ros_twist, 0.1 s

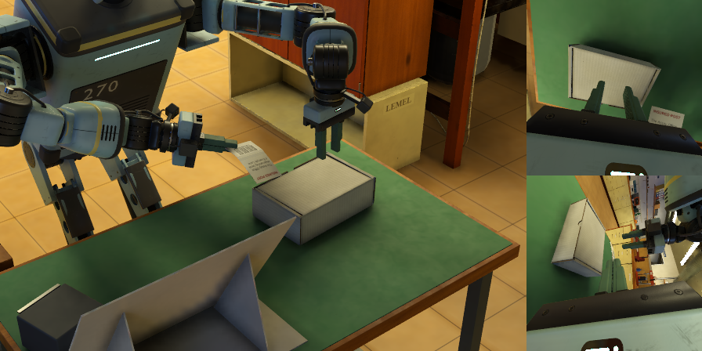R 483 53 190, 55 81 -22, 14 17 98, 0. L 617 215 182, 1 1 -100, 6 -100 -1, 34. Base. Camera 1788 -916 1145, -66 53 -54, 63 78 0

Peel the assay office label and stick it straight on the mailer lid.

right_twist: {linear: {x: 0.019, y: 0.252, z: -0.022}, angular: {x: -0.06, y: 0.02, z: -0.06}}
right_gripper: {position: 0.000}
left_twist: {linear: {x: 0.000, y: 0.000, z: 0.000}, angular: {x: 0.00, y: 0.00, z: 0.00}}
left_gripper: {position: 0.034}
cmd_vel: {linear: {x: 0.000, y: 0.000}, angular: {z: 0.00}}
